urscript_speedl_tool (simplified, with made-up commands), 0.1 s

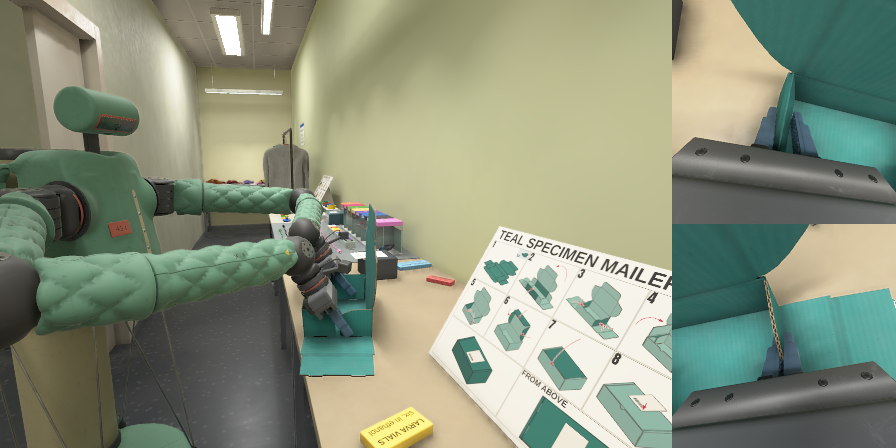R 21 383 788, 54 84 0, 1 0 -100, 2. L 39 367 1012, 62 78 -1, 0 -1 -100, 21. Base. Camera 404, 0 17 99, 100 1 0

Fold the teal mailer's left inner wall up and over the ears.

right: speedl(in_tool([0.000, 0.000, 0.000, 0.00, 0.00, 0.00]), a=5)
right: rq_move(255)
left: speedl(in_tool([0.000, 0.000, 0.000, 0.00, 0.00, 0.00]), a=5)
left: rq_move(238)
set_base([0.000, 0.000, 0.00])
